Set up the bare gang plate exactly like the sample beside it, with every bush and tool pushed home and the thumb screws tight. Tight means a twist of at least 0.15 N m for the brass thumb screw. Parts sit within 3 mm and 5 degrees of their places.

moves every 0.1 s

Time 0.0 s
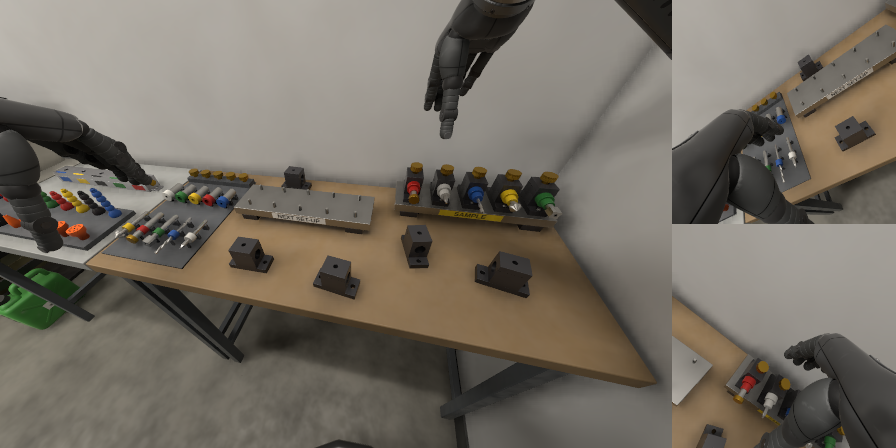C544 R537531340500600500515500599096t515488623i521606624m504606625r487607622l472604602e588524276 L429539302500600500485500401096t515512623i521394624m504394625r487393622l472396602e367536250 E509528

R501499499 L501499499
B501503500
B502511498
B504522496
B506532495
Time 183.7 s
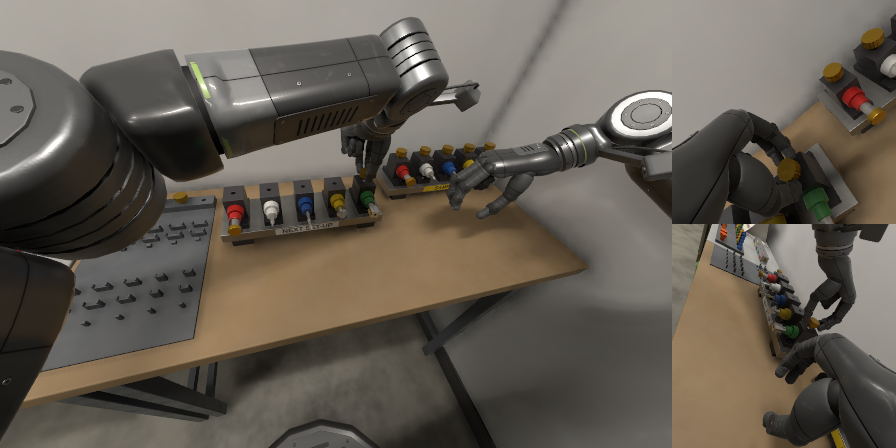C546 R567567329473596493406475522040t515519625i523574625m506575625r490540566l479539560e630553262 L519564348500600501515501401023t515473624i524435625m507435625r490458556l478458551e456523279 E485531

Lt500505500i500495500m500494500r500501501l500501501
Lt500505500r500503503l500500503
Lt500503500r500502506l501502505
Li500498500r500501504l501501503
Lr500500503l501502505
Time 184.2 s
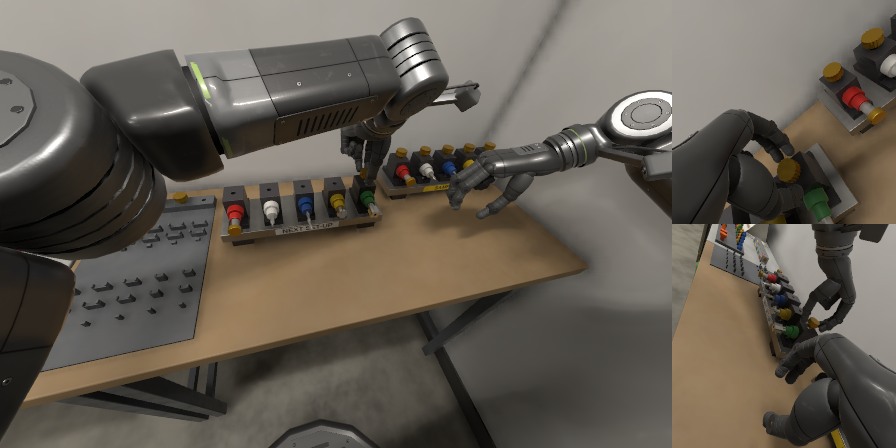C546 R567567329473596493406475522040t515519625i523574625m506575625r490540566l479539560e630553262 L519564348500600501515501401033t515477624i524430625m507430625r490460561l478460555e456523279 E485531

Lr500500502
Ll500501504
Lr500500502
Lr500500502
Lr500500502
Lr500500502
L499499498
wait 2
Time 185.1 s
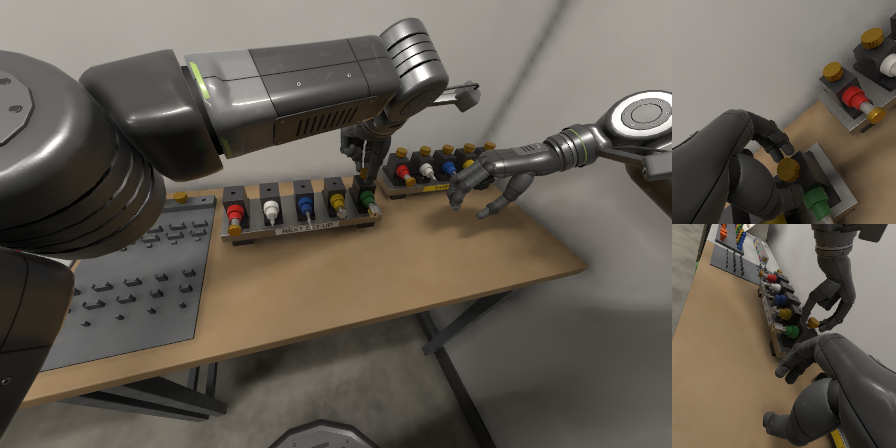C546 R567567329473596493406475522040t515519625i523574625m506575625r490540566l479539560e630553262 L519564348500600501515501401033t515477624i524429625m507430625r490460566l478461560e456523279 E485531

L496489498
L491481498t500501500i500499500m500498500
L475485498500502500500
L458496497500504500500
L448502498500504500500t500501500
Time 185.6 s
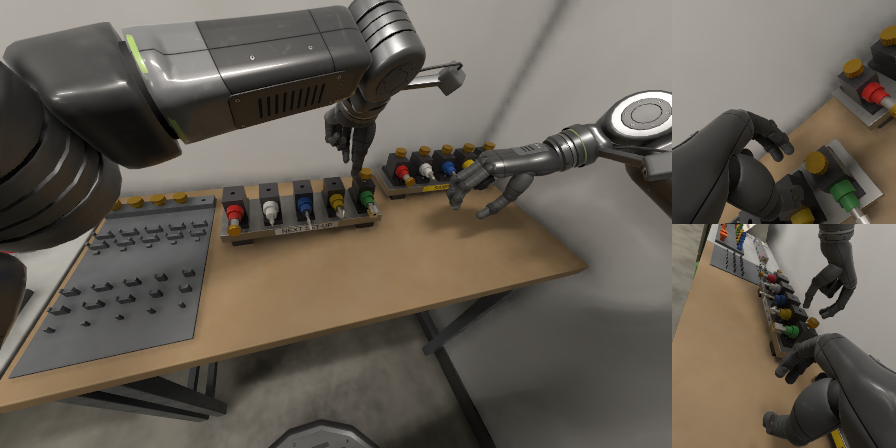C546 R567567329473596493406475522040t515519625i523574625m506575625r490540566l479539560e630553263 L509559348500600501512501401035t515478624i524428625m507428625r490460566l478461560e445521279 E485531

L447502498500504500500e450501495
L448502497499505500500e453501492
L449502497499505500500e454506490
L448503497500504500500e456509489
L448502498500504500500e458509486
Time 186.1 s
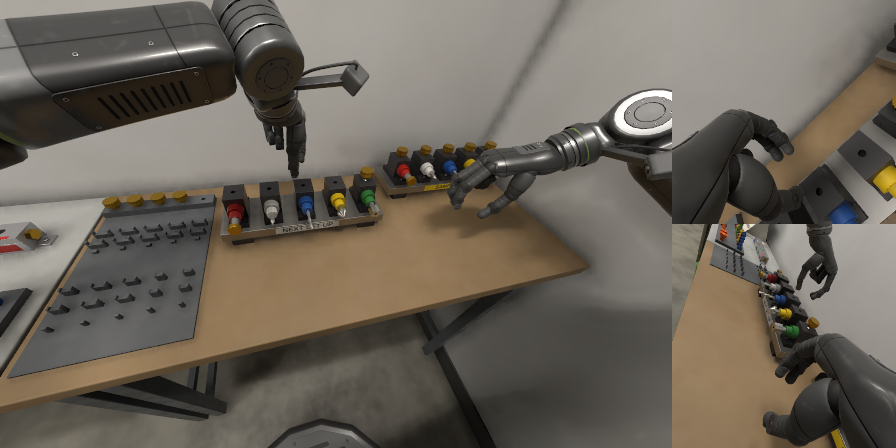C547 R568567328473596493406475522040t515519625i523574625m506575625r490540566l479539560e631553262 L481561347500600501504501400035t515479624i524428625m507428625r490460566l478461560e418523274 E485531

L448502497500504500500e462508485
L448503497499504500500e464511484
L448502498499505500500e466511482
L448503498500505500500e468511481
L448503497500504501500e472509481
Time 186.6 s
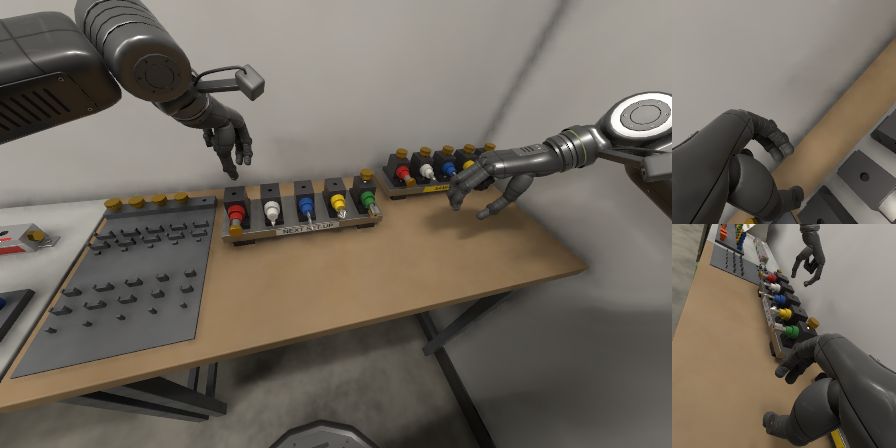C546 R568567329473596493406475522040t515519625i523574625m506575625r490540566l479539560e631553262 L453563347500600501495501400036t515479624i524428625m507428625r490460566l478461560e398528264 E485531

L448504497500504501500
L448502498500505500500
L448504498500505500500
L456511498500503500500
L464518498500502500500
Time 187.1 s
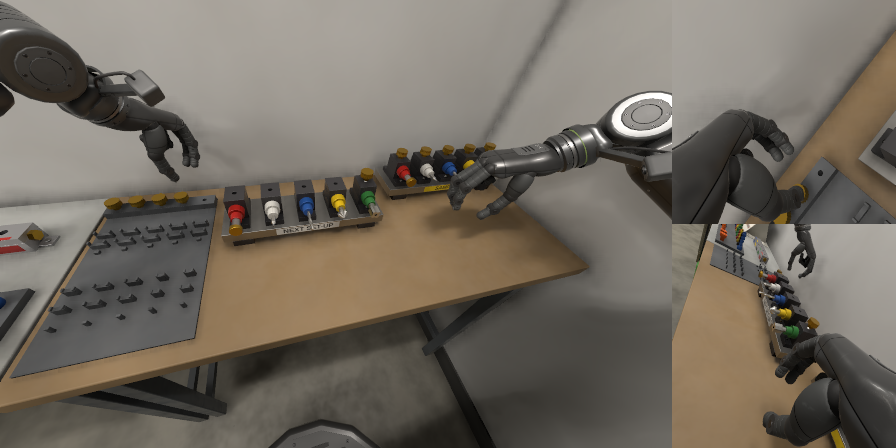C546 R568567329473596493406475522040t515519625i523574625m506575625r490540566l479539560e631553262 L428566346500600501488501401036t515479624i524428625m507428625r490460566l478461560e385535254 E485531

L479521498e491510492
L490519498500501500500
L497511499
L499503499
hold
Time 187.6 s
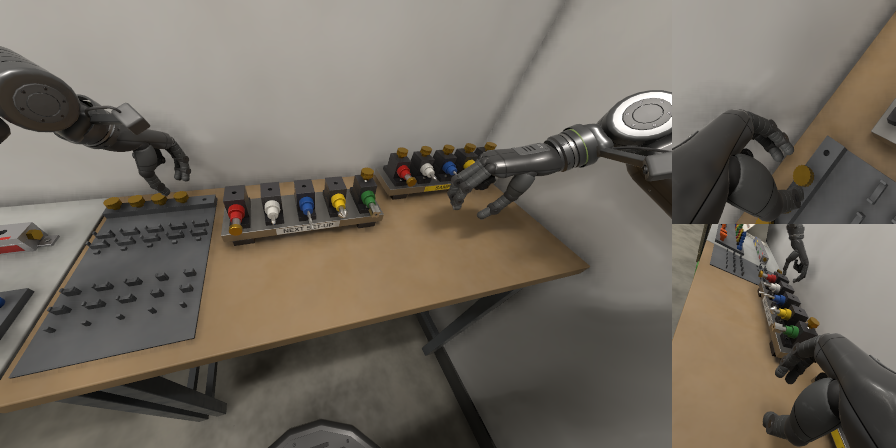C546 R568567329473596493406475522040t515519625i523574625m506575625r490540566l479539560e631553262 L420575346500600500486500401036t515479624i524428625m507428625r490460566l478461560e382539252 E485531

hold
L500508498
L500516498
L499520498
L499517499
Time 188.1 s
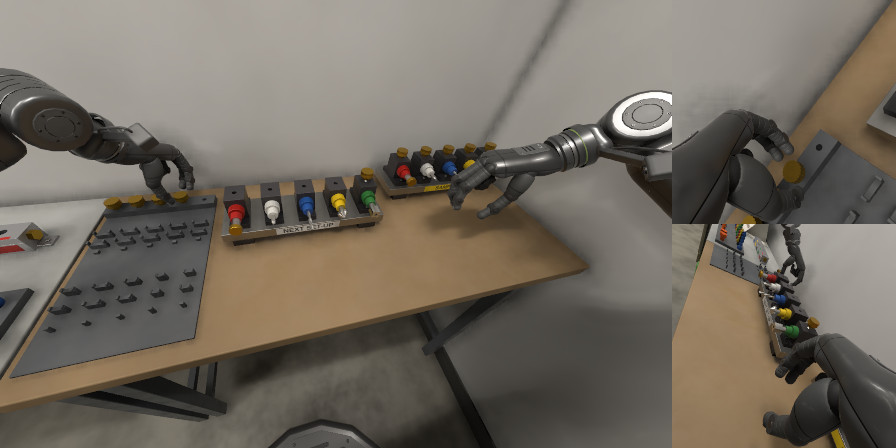C546 R568567329473596493406475522040t515519625i523574625m506575625r490540566l479539560e631553262 L421581345500600500486500401036t515479624i524428625m507428625r490460566l478461560e382542251 E485531

L500510499
hold
hold
Lt500497500i500503500m500503500
Lt500495500i500505500m500505500
Lt500495500m500505500
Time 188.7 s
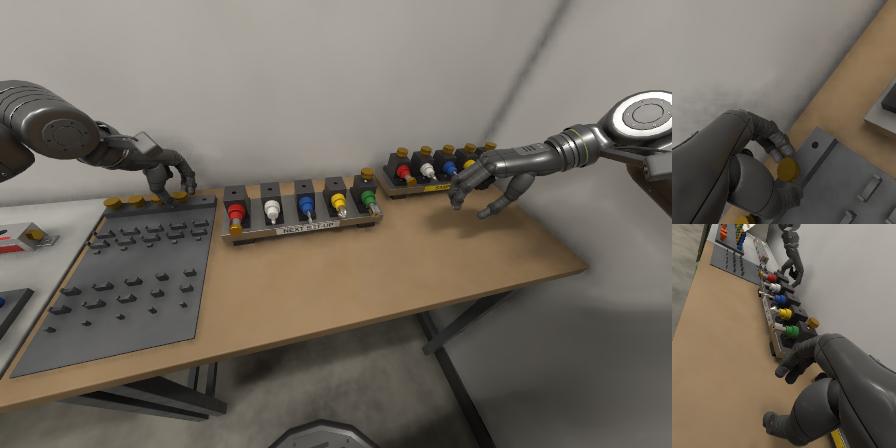C546 R568567329473596493406475522040t515519625i523574625m506575625r490540566l479539560e631553262 L421583345500600500486500401029t515475624i524432625m507431625r490460566l478461560e381543251 E485531

Lt500495500i500505500m500505500
Lt500496500i500505500m500505500
Lt500496500
Lt501491498i499504499m499504498r500500499l501500499
Lt502481494i498508497m499508496r500500497l501500497
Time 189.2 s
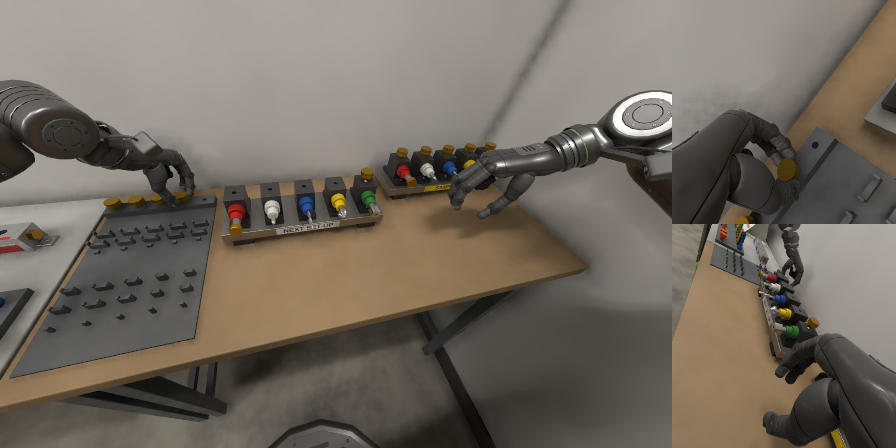C546 R568567329473596493406475522040t515519625i523574625m506575625r490540566l479539560e631553262 L421583345500600500486500401020t515471624i524436625m506436625r490460566l479461559e381543251 E485531

Lt502477492i498510496m499510495
Lt502481494m500508497r500500497
Lt502481494i499511497m500509497r500500497l501499497
hold
Li498510497r500500497
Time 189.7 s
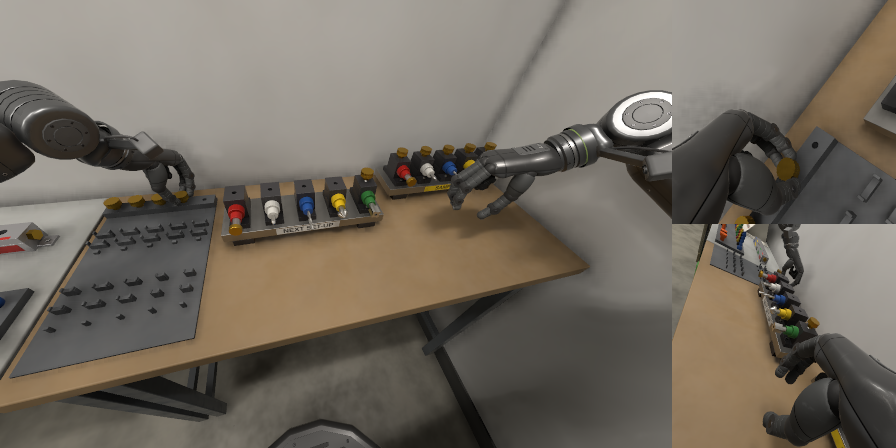C546 R568567329473596493406475522040t515519625i523574625m506575625r490540566l479539560e631553262 L421583345500600500486500401017t515469624i524437625m506437625r490460561l479460555e381543251 E485531

L499497498t501483494i498509497m500508497r500499497l500500498
L499489498t501485496i498508498m500507498l500500498
L501479499t501487496i499507498m500506498r500499497l500500498
L507467499l500499498e507483505
L515458499t501489497i499506498m500506498r500499498
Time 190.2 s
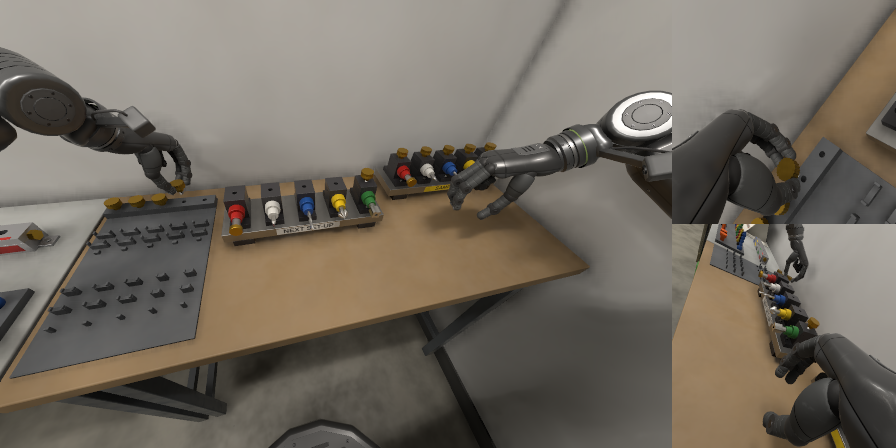C546 R568567329473596493406475522040t515519625i523574625m506575625r490540566l479539560e631553262 L423573345500600500486500401018t514470624i524437625m506436625r490459557l479460552e383539252 E485531

L523455499500499500500t501490497m500505498
L532460499499498500500i499505498r500498499l500499499
L542472499500497500500t501490497
L550484498500495500500e524483518
L553493498500494500500t502487496i499507498m500506497e526484518
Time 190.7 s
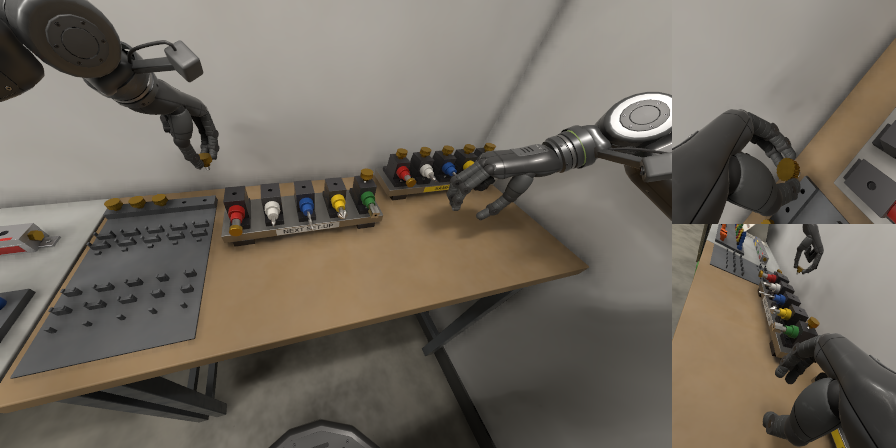C546 R568568329473596493406475522040t515519625i523574625m506575625r490540566l479539560e631553262 L444558345500600500492500400018t514470624i524437625m506436625r490457556l478458551e392529260 E485531

L554497498500494500500t502485496m500507497e529486519
L554499498500494500500e533488521
L554498498501494500500t502484495i498508498e536488520
L553499498501494500500e539490520
L554498498500494500500e542491518
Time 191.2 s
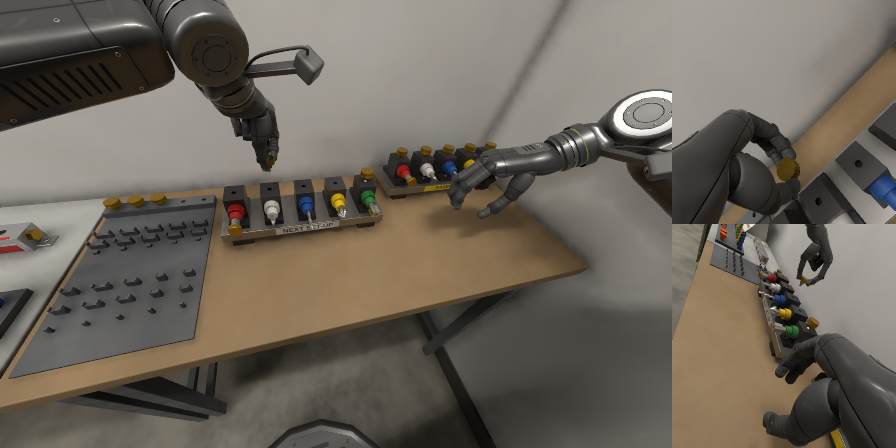C546 R568567329473596493406475522040t515519625i523574625m506575625r490540566l479539560e631553262 L474558345500600500504500400018t515470624i524437625m507437625r490457556l478458551e411521270 E485531

L554499498500494500500t502485496e546494518
L553499498500494500500e549493515
L550499498501494499500
L545499498501494499500t502486496i499507498
L531504498t502487496m499506498
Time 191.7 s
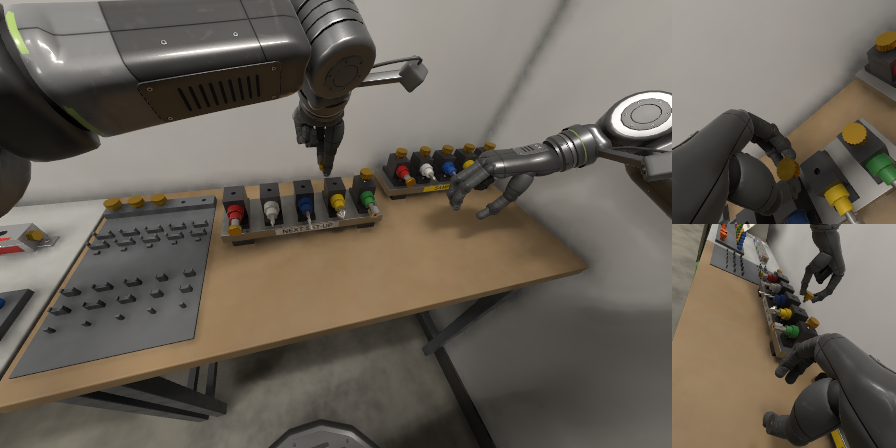C546 R567567329473596493406475522040t515519625i523574625m506575625r490540566l479539560e631553262 L501558344500600500515500401018t515470624i524437625m507437625r490457556l478458551e435519277 E485531

L517507498500498500500t502488496i499506498
L505505499m499505498
L501501499t501488497
Lt501487496i499507498m500506498
Lt501485496i499508498m500507498
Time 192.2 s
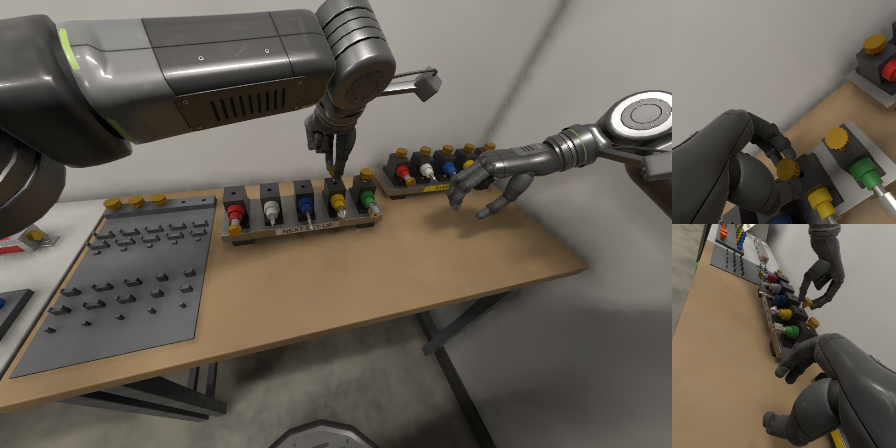C546 R567567329473596493406475522040t515519625i523574625m506575625r490540566l479539560e631553262 L504561344500600500516500401018t515470624i524437625m506437625r490457556l478458551e439520278 E485531

hold
L499500498501500500500
L499502498502500499500t502486496
L499503498t502487497i498507498
L500503498501500500500t502489497m500506498
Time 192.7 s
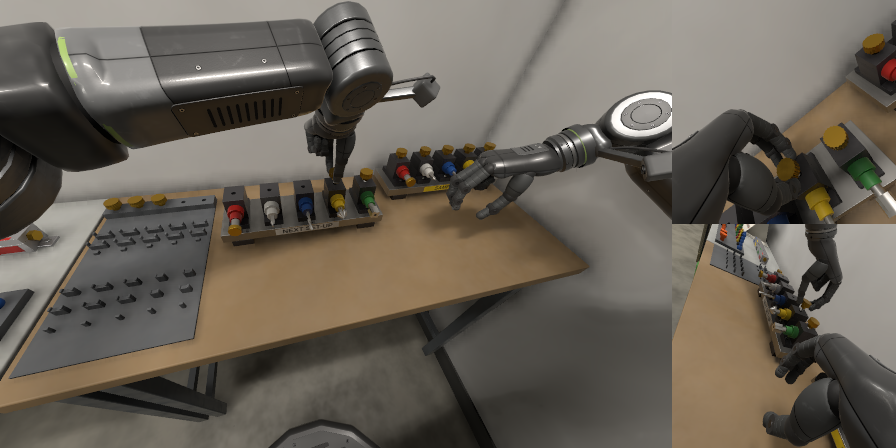C546 R567567329473596493406475522040t515519625i523574625m506575625r490540566l479539560e631553262 L504562344501600502516502401018t515470624i524437625m506437625r490457556l478458551e438520278 E485531

L500503498501500500500i499506498m500505498
L500503498t501490497m500504498
Lt501491498i499505499
Lt501492498m500504499
Lt501490497
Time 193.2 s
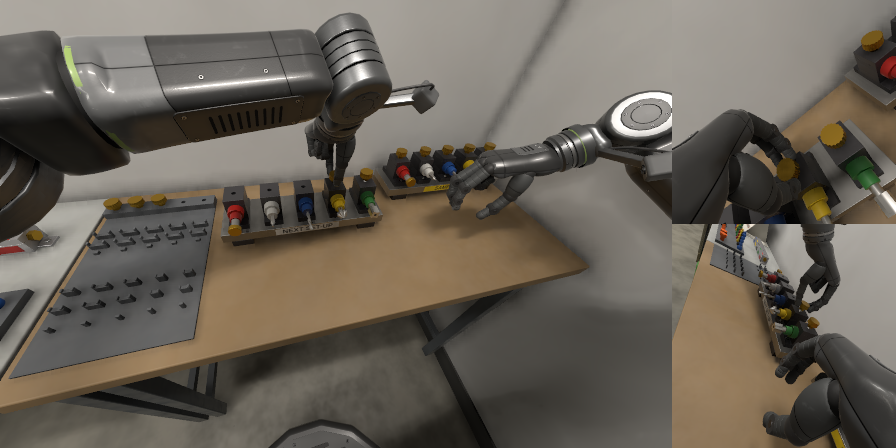C546 R567567329473596493406475522040t515519625i523574625m506575625r490540566l479539560e631553262 L504563344501600503516502401019t515470624i524436626m506436625r490457556l478458551e438521278 E485531

Li499506498
Lt501491498i499505498
L499499499t501492498
L499500499t500494499i499504499m500504499
Lt500498500i500501500m500501500
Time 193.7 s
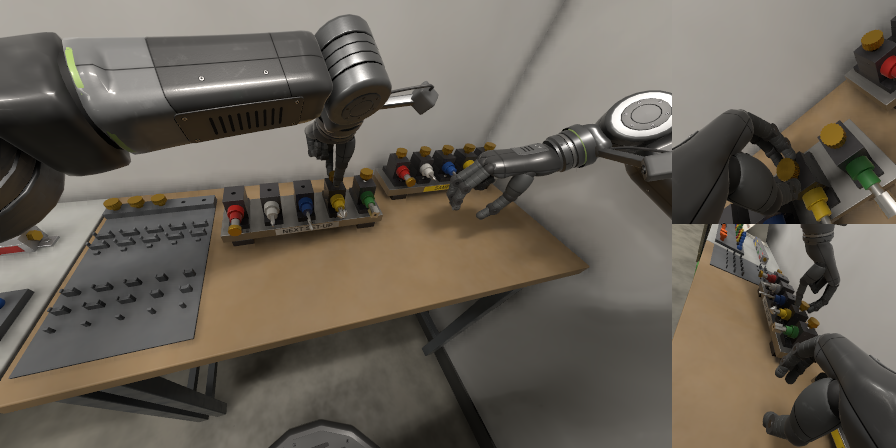C546 R567567329473596493406475522040t515519625i523574625m506575625r490540566l479539560e631553262 L504564344501600503516502401020t514471624i524436626m506436626r490457556l478458551e438521278 E485531

Lt500500499i500499500m500499500
Lt500501500i500499500m500498500
Lt500502500i500498500m500498500
Lt500502500i500498500m500497500
Lt500505500i500494500m500494500r500501501l500501501
Li500495500m500495500r500503503
Lr500502506l501502505
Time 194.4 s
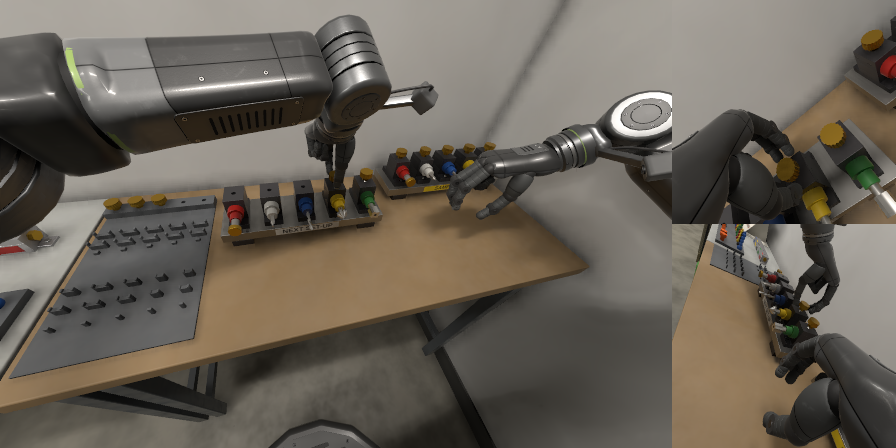C546 R567567329473596493406475522040t515519625i523574625m506575625r490540566l479539560e631553262 L504564344501600503516502401032t514476624i524430625m506429626r490459558l478459552e438521278 E485531

Lt501502500r500501504l501501504
Lm500500499r500500503
Lr500500502l500500502
hold
Lr500500502l500500502
Lr500500502l500500502
L499497498
L496489498r500500502l500500502
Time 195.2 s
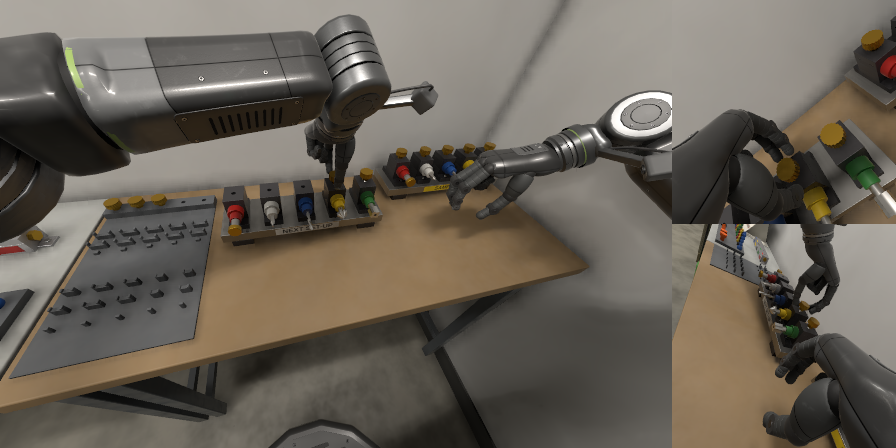C546 R567567329473596493406475522040t515519625i523574625m506575625r490540566l479539560e631553262 L504564344501600502516502401033t515477624i524429626m506429625r490460564l478460558e438521278 E485531

L489482498500501500500t500502500i500499500m500499500e496491496
L472487498500503500500e478494494
L455497498500504500500t500501500e462501493
L446503499500505500500e453507490
L444503499499505500500e454508487
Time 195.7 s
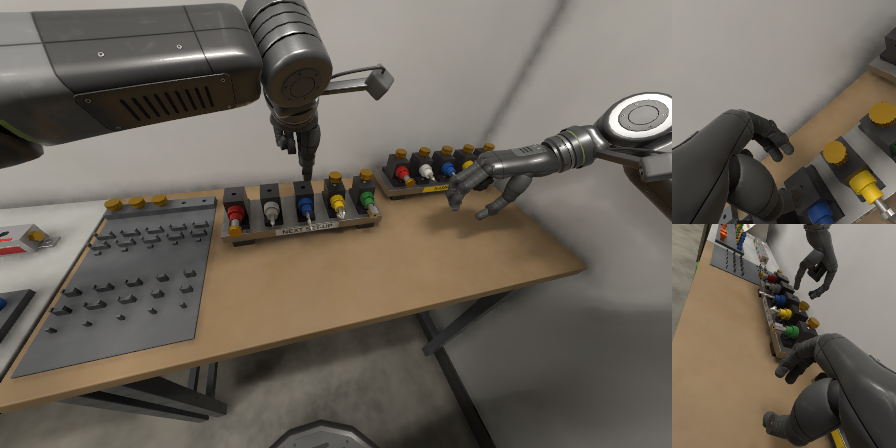C546 R567568329473596493406475522040t515519625i523574625m506575625r490540566l479539560e631553263 L487560344500600503510503401035t515479624i524428626m506428625r490460565l478460559e422520274 E485531

L445503498499505500500e456509485
L446502498500505500500
L445502497500505501500
L445503498499505501500
L445503498499505500500e467512479
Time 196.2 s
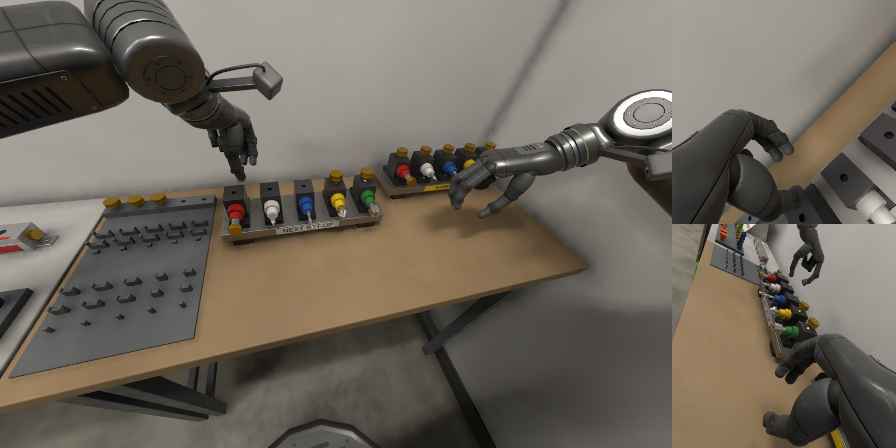C546 R568567328473596493406475522040t515519625i523574625m506575625r490540566l479539560e631553262 L457562343500600501501501400035t515479624i524428626m506428625r490460565l478460559e399526264 E485531

L445503498500505500500e469511477
L445503498500505500500e473513479
L446503498499505500500e476513479
L445503499499505500500e480511481
L446505499500504500500
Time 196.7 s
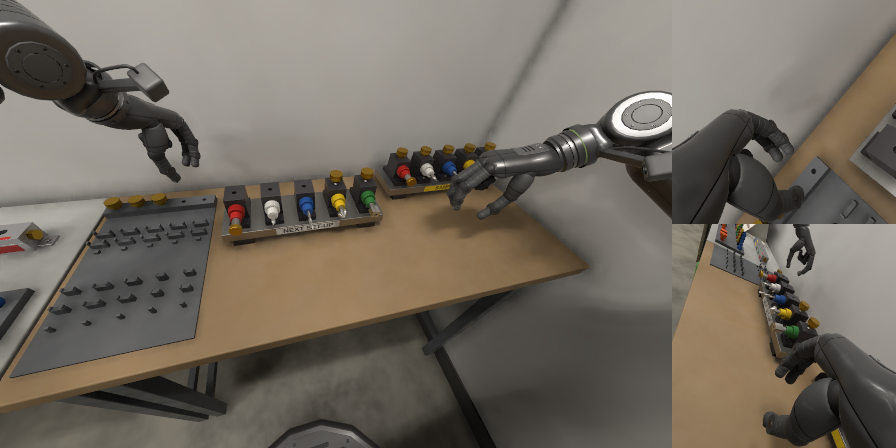C546 R568567329473596493406475522040t515519625i523574625m506575625r490540566l479539560e631553262 L428564343500600500491500400035t515479624i524428626m506428625r490460565l478460559e385532253 E485531

L452511498500504500500
L461517498500504500500
L475522499
L488521499
L496513499
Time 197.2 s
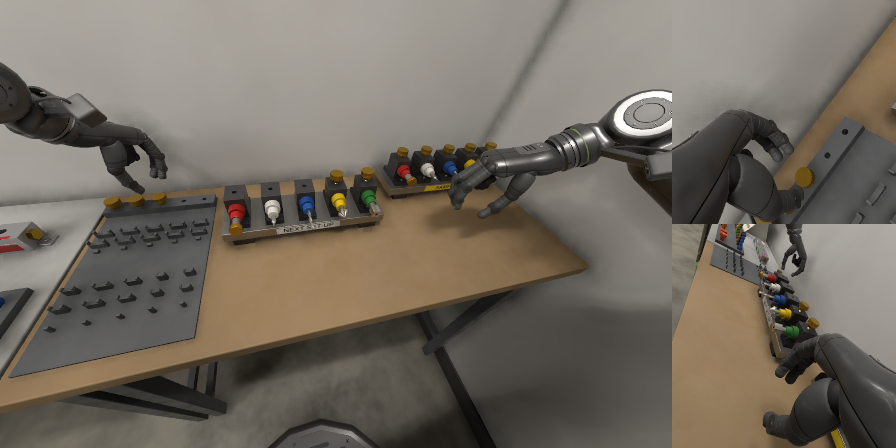C547 R568567328473596493406475522040t515519625i523574625m506575625r490540566l479539560e631553262 L411573343500600500486500401035t515479624i524428626m506428625r490460565l478460559e379539247 E485531

L499503499
hold
hold
L500508499
L501516499500500501500
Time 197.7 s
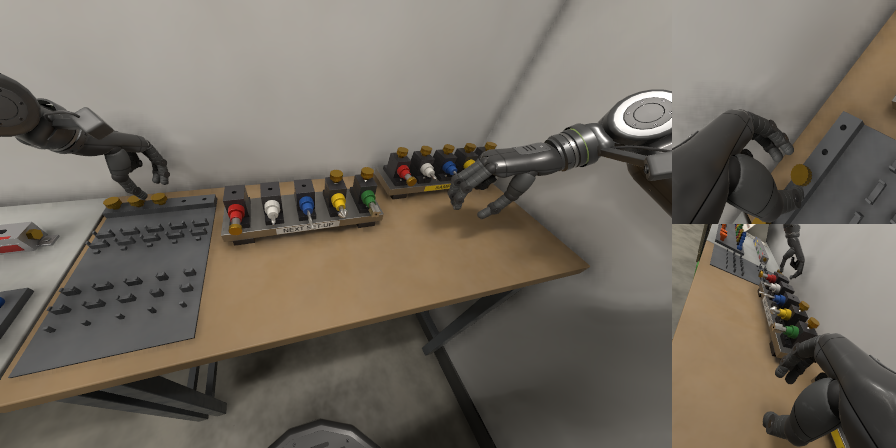C546 R568567328473596493406475522040t515519625i523574625m506575625r490540566l479539560e631553262 L410577343500600500486500401035t515479624i524428626m506428625r490460565l478460559e379541246 E485531

L500519498e499503499
L500516498e499503499
L500509498
hold
L499499499
Lt500497500i500503500m500502500
Lt500495500i500506500m500504500
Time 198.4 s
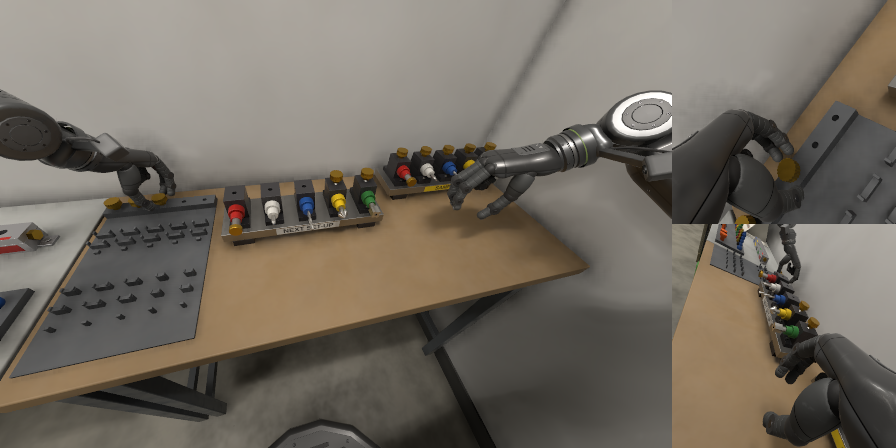C546 R568567329473596493406475522040t515519625i523574625m506575625r490540566l479539560e631553262 L410583343499600500486500401035t515478624i524429626m506428625r490460565l478460559e378543246 E485531

Lm500504500
Lt500496500i500506500m500504500
Lt500496500i500504500m500504500
Li500503500m500504500
Lt500496500m500504500
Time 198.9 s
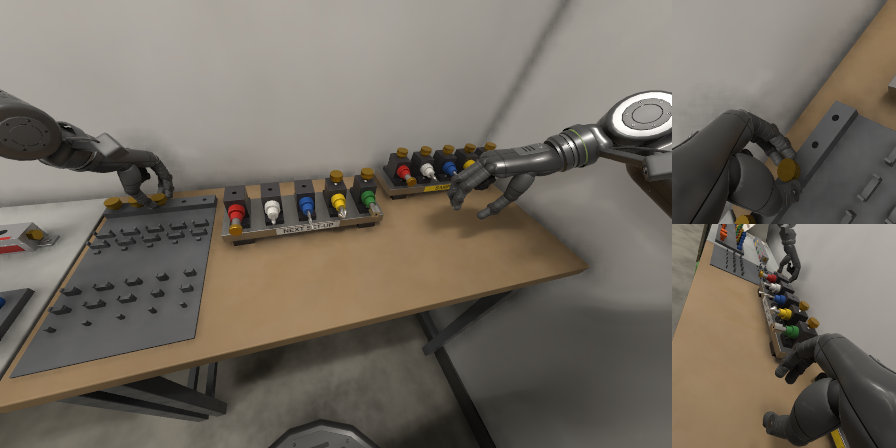C546 R568567329473596493406475522040t515519625i523574625m506575625r490540566l479539560e631553262 L410583343499600500486500401022t515472624i524436626m506435625r490460565l478460559e378543246 E485531

Lt500492498i499506498m500503499r500500499l501500499
Lt501486496i499509497m500505498r500500497l501500497
hold
L500499499t502484495i498510497m500507497r500500497
Lr500500497l500500498
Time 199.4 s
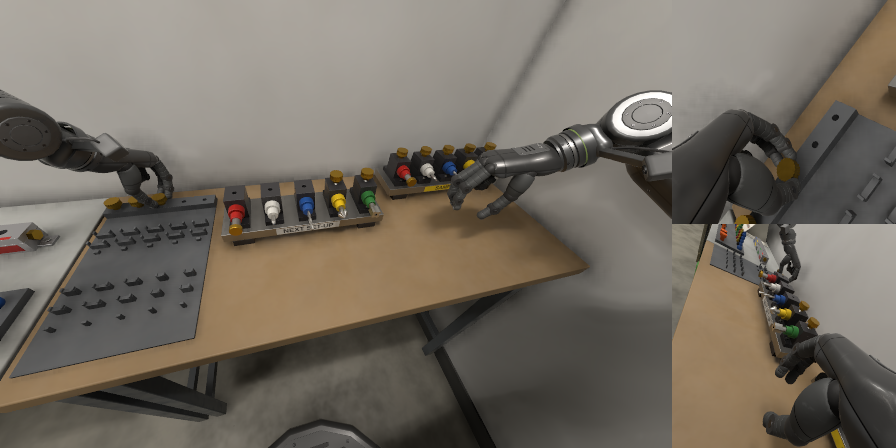C546 R568567329473596493406475522040t515519625i523574625m506575625r490540566l479539560e631553262 L410583343499600500486500401018t515470624i524437625m506436625r491460563l479460557e378543246 E485531

Lt502486496m500506498l500500498
Lt502487496r500500497l500499498
Lt502488497i499509498r500500497l500499498
L499497499m500505498l500499498
L499490499t502488497i499508498r499499498l500499498
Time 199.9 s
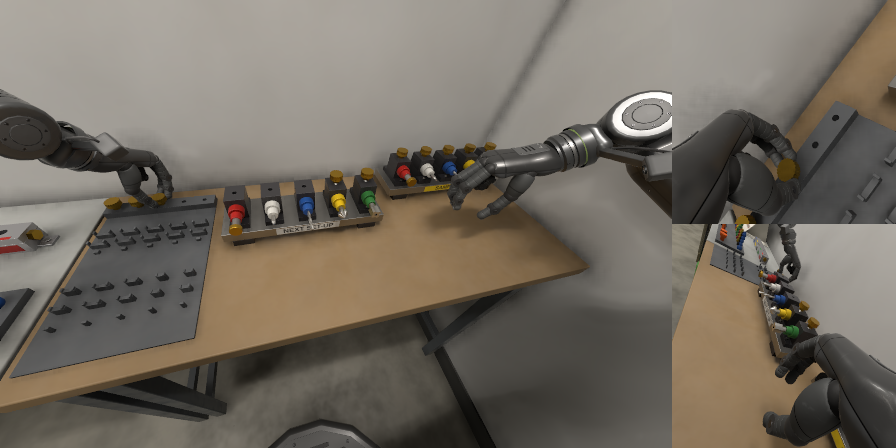C546 R568567329473596493406475522040t515519625i523574625m506575625r490540566l479539560e631553262 L410583343499600500486500401018t515470624i524438626m506437625r491460558l479459553e378543246 E485531

L501480499t502489497m500504499l500499498
L506469499t502490497i499506498m500503499
L512461499t502491498r500499499
L521457498500499500500l500500499
L529459498499496500500r500499499e515475512
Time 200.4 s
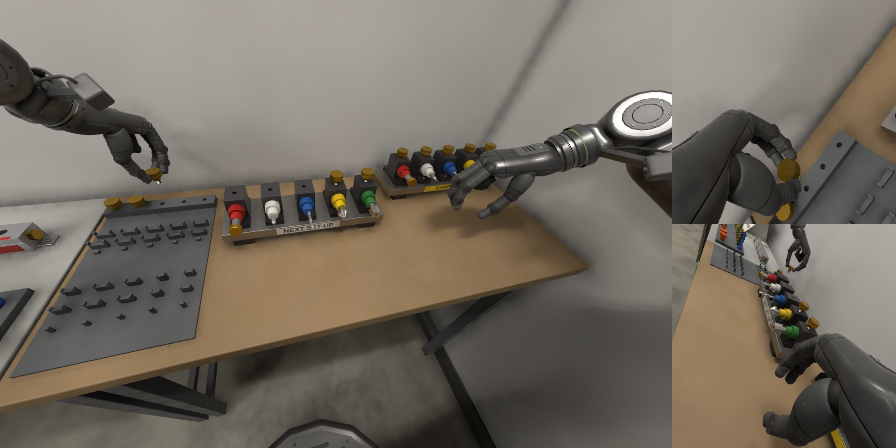C546 R568567329473596493406475522040t515519625i523574625m506575625r490540566l479539560e631553262 L418565343500600500488500401019t515471624i524438626m506437625r490458557l478458551e381536249 E485531

L538470498499491500500r500499499
L546481498500487500500
L550492497500484500500
L551497497500483500500e527483521
L552499497501482500500e533482523
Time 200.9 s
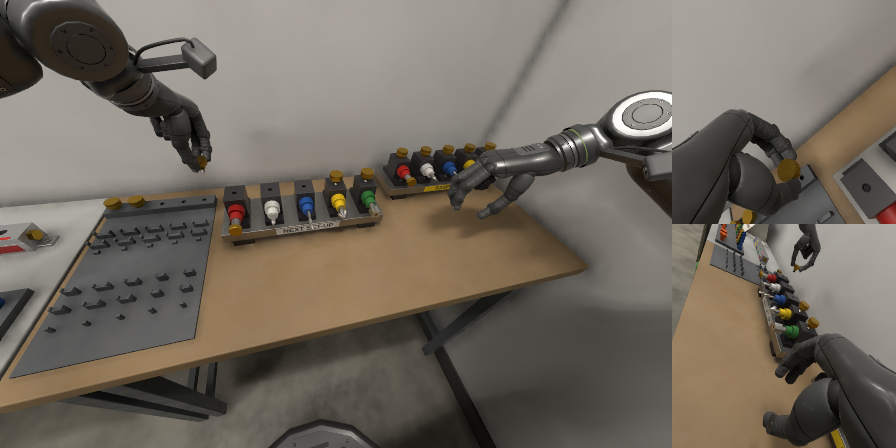C546 R568567329473596493406475522040t515519625i523574625m506575625r490540566l479539560e631553262 L443558342499600500515500401019t515471624i524438626m506437625r490458556l478458551e393525258 E485531

L551499497501482500500e537484524
L552500497500482500500e544484525
L551498498500482500500
L551498497500482500500
L551498497500483500500
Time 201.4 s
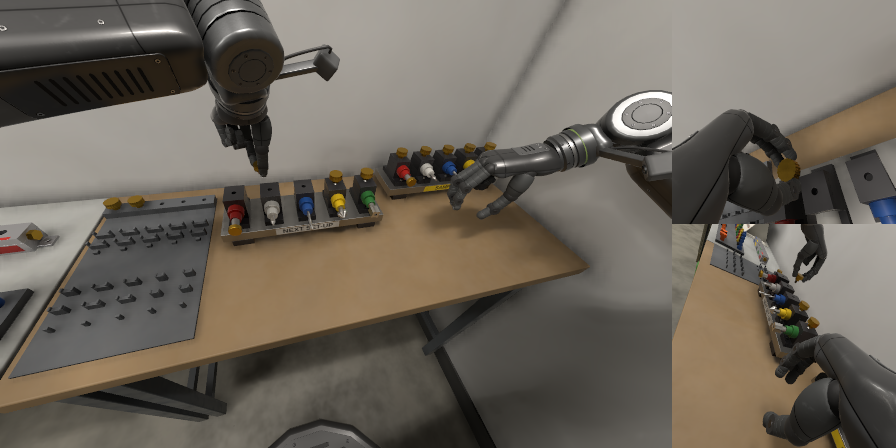C546 R568567329473596493406475522040t515519625i523574625m506575625r490540566l479539560e631553262 L472558341499600500547500412019t515471624i524438626m506437625r490458556l478458551e416517270 E485531

L547499497500484500500e553494515
L541500497500486499500e549497512
L528503498501490499500e535502509
L515507498501495500500e520503505
L505506498500498500500
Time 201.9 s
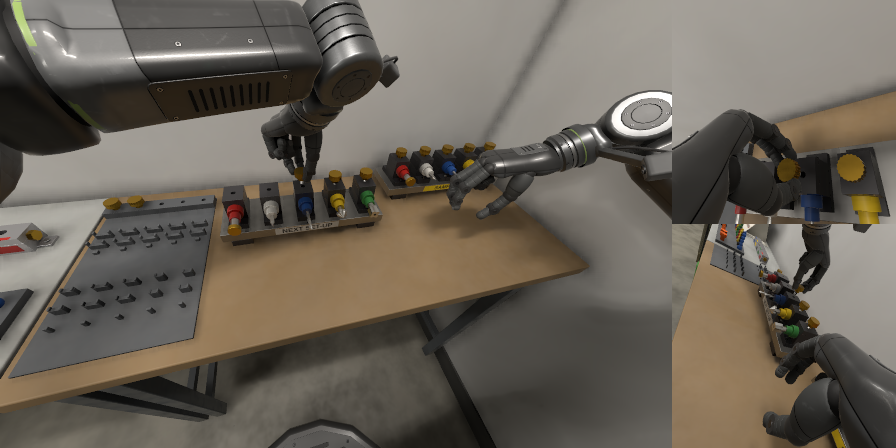C547 R567567328473596493406475522040t515519625i523574625m506575625r490540566l479539560e630553262 L488560340499600500563500422019t515471624i524438626m506437625r490458556l478458551e437516276 E485531

hold
hold
hold
L500501499501500500500
L499503500
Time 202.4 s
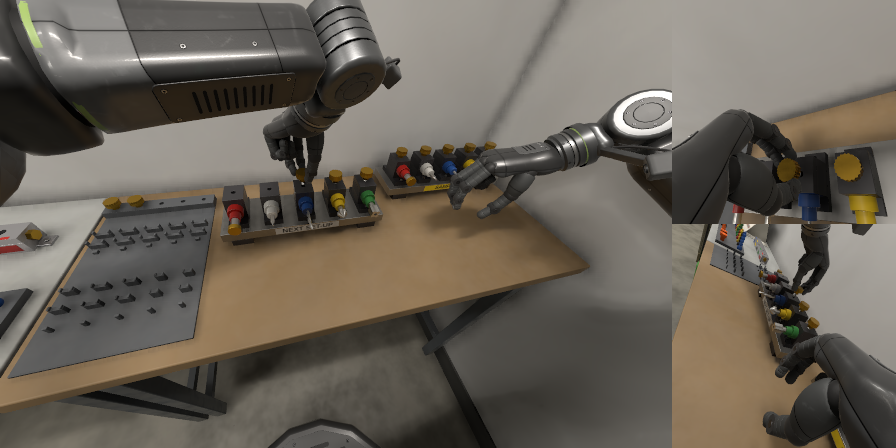C547 R567567328473596493406475522040t515519625i523574625m506575625r490540566l479539560e631553262 L488561340500600501563501422019t515471624i524438626m506437625r490458556l478458551e437516276 E485531

L499504500
L499504499t503491498r500499500
hold
hold
hold
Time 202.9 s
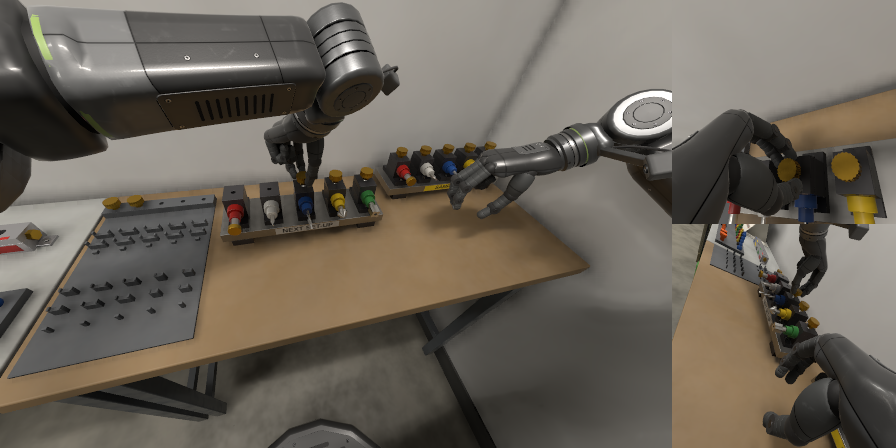C547 R567567328473596493406475522040t515519625i523574625m506575625r490540566l479539560e631553262 L488563340500600501563501422019t516471624i524437626m506437625r490457556l478458551e437517276 E485531

hold
hold
L499500499
L499502499499503500500
L499502499499522500500
L499500499500542499500e463506496
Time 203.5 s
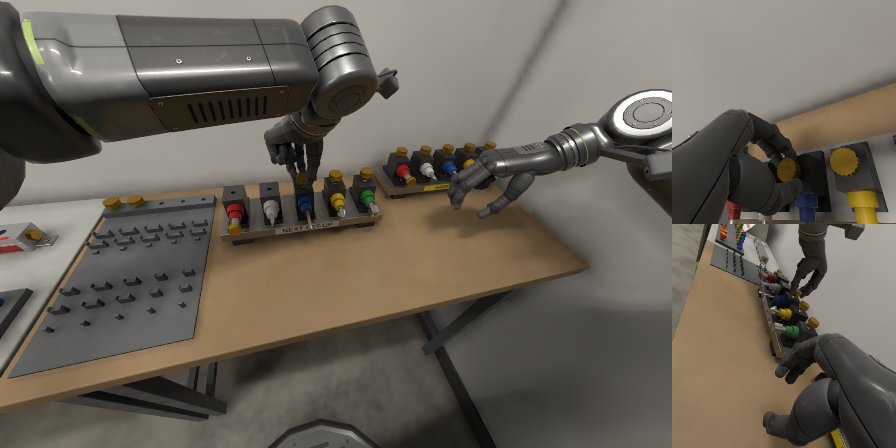C547 R567567328473596493406475522040t515519625i523574625m506575625r490540566l479539560e630553262 L488563340499600500552500414019t516471624i524438625m506437625r490457556l478458551e433518276 E485531

L499500498500550499500
L500500498500552500500t500490497m500502499
L500500499500551500500
L500500499500551499500e474525498
L499499499500550499500t500489497i498508498m500503499
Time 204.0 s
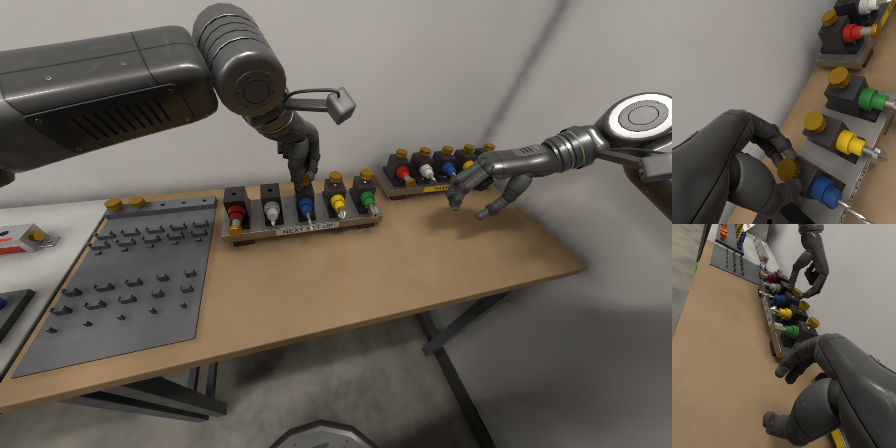C546 R567568329473596493406475522040t515519625i523574625m506575625r490540566l479539560e631553263 L488564341499600500460499408018t516471624i524437625m506437624r490457556l478458551e414528274 E485531

L499499498500548499500t501486496i498509498m500504499
L499500499500548499500
L499500499500550499500
L500500499500550500500t501487496
L500500499501550500500t501489497i499508497
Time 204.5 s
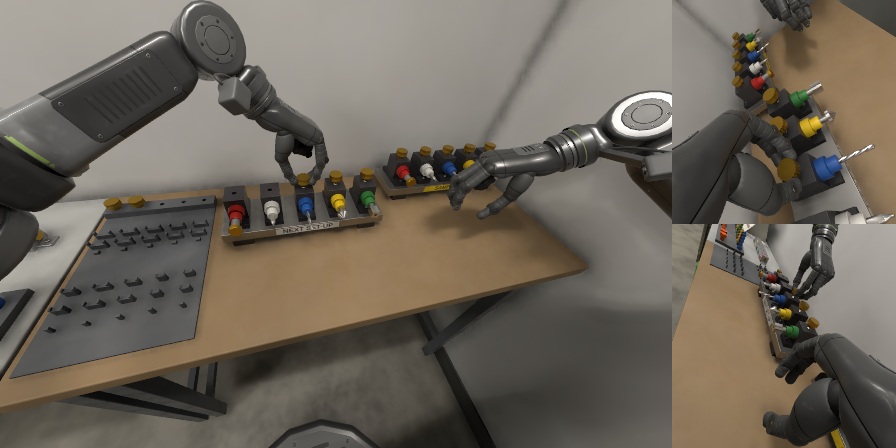C546 R568567329473596493406475522040t515519625i523574625m506575625r490540566l479539560e631553262 L488564341500600500403500475018t516470624i524437626m506437625r490457556l478458551e420540280 E485531

L500500498501539500500t500494499i499504499m500502500
L499500498500519500500t500499500i500499500m500499500
L499499498500494501500t500501500e495497498
L499500499500470501500i500498500m500497500
L498499498500455501500t500501500i500497500m500497500
